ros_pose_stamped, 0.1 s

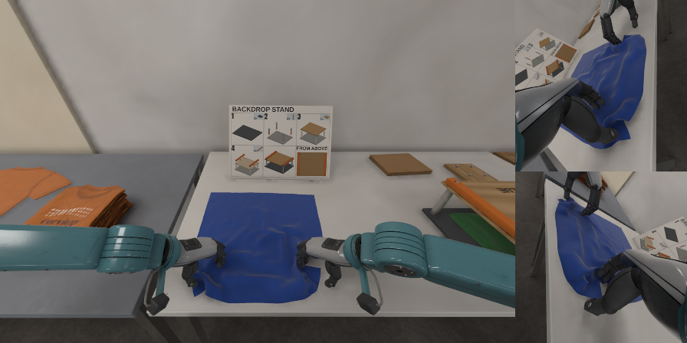R 433 -143 28, 0 0 -100, 71 70 0, 54, tips 15 12 125, 21 81 125, 4 81 125. L 433 124 27, 0 0 -100, -71 71 0, 54, tips 15 -12 125, 21 -81 125, 4 -81 125. Base. Head 0 36. Camera 185 0 508, 81 0 -58, 0 -100 0
right_pose: {position: {x: 0.4326, y: -0.1425, z: 0.0278}, orientation: {x: -0.386, y: -0.922, z: -0.001, w: 0.001}}
right_gripper: {position: 0.0542}
right_thumb: {thumb_x: 0.0150, thumb_y: 0.0120, thumb_z: 0.1246}
right_index: {index_x: 0.0211, index_y: 0.0811, index_z: 0.1253}
right_middle: {middle_x: 0.0041, middle_y: 0.0814, middle_z: 0.1254}
left_pose: {position: {x: 0.4334, y: 0.1242, z: 0.0275}, orientation: {x: -0.381, y: 0.924, z: -0.002, w: 0.001}}
left_gripper: {position: 0.0543}
left_thumb: {thumb_x: 0.0152, thumb_y: -0.0118, thumb_z: 0.1245}
left_index: {index_x: 0.0212, index_y: -0.0809, index_z: 0.1251}
left_middle: {middle_x: 0.0039, middle_y: -0.0813, middle_z: 0.1254}
base: {forward: 0.0000, left: 0.0000, turn_left: 0.000}
head: {pan: -0.001, tilt: 0.620}

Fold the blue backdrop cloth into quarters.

right_pose: {position: {x: 0.4435, y: -0.1468, z: 0.0512}, orientation: {x: -0.408, y: -0.913, z: -0.001, w: 0.001}}
right_gripper: {position: 0.0546}
right_thumb: {thumb_x: 0.0152, thumb_y: 0.0117, thumb_z: 0.1241}
right_index: {index_x: 0.0211, index_y: 0.0813, index_z: 0.1253}
right_middle: {middle_x: 0.0042, middle_y: 0.0820, middle_z: 0.1256}
left_pose: {position: {x: 0.4448, y: 0.1277, z: 0.0508}, orientation: {x: -0.406, y: 0.914, z: 0.000, w: 0.002}}
left_gripper: {position: 0.0545}
left_thumb: {thumb_x: 0.0154, thumb_y: -0.0119, thumb_z: 0.1246}
left_index: {index_x: 0.0212, index_y: -0.0810, index_z: 0.1251}
left_middle: {middle_x: 0.0039, middle_y: -0.0818, middle_z: 0.1247}
base: {forward: 0.0001, left: -0.0001, turn_left: 0.000}
